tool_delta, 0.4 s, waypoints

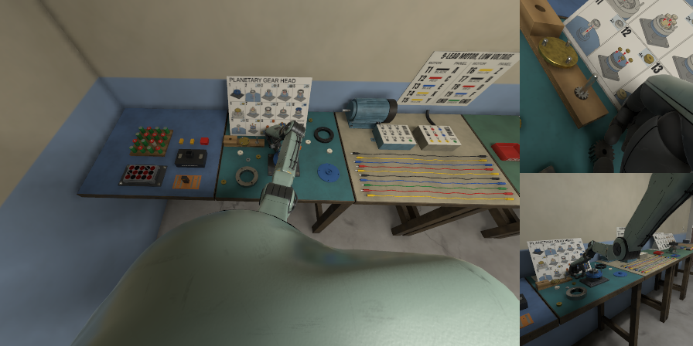R 66 826 665, -2 100 3, -47 -3 88, 9, tips 22 35 129, 24 73 131, 8 52 88, -13 49 78. Base. Camera 1712, 0 86 51, 100 0 0

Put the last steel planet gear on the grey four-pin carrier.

R500500495500500500491t501507497i501492497m500500493r500500494
